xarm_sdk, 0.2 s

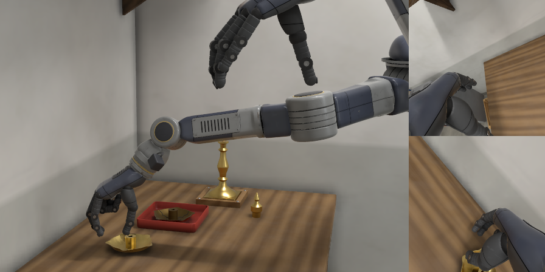R 734 -151 69, 4 0 -100, 100 1 4, 38, tips 15 21 124, 23 74 126, 6 73 126, -10 40 66, -22 39 59. L 501 330 445, 0 0 -100, -100 0 0, 96, tips 15 12 123, 21 -106 124, 4 -106 125, -13 -107 122, -28 -104 102. Base. Camera 637 1106 528, -7 -98 -20, -100 7 1
right.set_servo_cartesian([734.4, -151.0, 69.1, 177.9, -0.1, 90.6])
right.set_gripper_position(336)
right.move_thumb(15.1, 20.5, 124.3)
right.move_index(23.4, 73.6, 125.8)
right.move_middle(6.4, 73.2, 125.7)
right.move_ring(-9.7, 40.4, 65.9)
right.move_little(-21.5, 39.0, 59.4)
left.set_servo_cartesian([501.1, 330.3, 444.5, 179.9, -0.1, -90.0])
left.set_gripper_position(850)
left.move_thumb(15.0, 12.0, 123.1)
left.move_index(21.1, -105.6, 124.2)
left.move_middle(4.0, -106.2, 125.3)
left.move_ring(-12.6, -106.9, 121.5)
left.move_little(-28.1, -104.4, 102.2)
base.move(0.0, 0.0, 0.0)

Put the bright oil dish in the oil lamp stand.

right.set_servo_cartesian([713.8, -180.2, 71.6, 173.9, 0.2, 87.8])
right.set_gripper_position(337)
right.move_thumb(15.4, 20.5, 124.9)
right.move_index(23.3, 73.7, 125.7)
right.move_middle(6.3, 73.3, 125.6)
right.move_ring(-9.8, 40.4, 65.3)
right.move_little(-21.3, 39.2, 59.4)
left.set_servo_cartesian([501.2, 330.0, 444.6, 179.9, 0.0, -90.0])
base.move(-0.2, -0.1, 0.0)
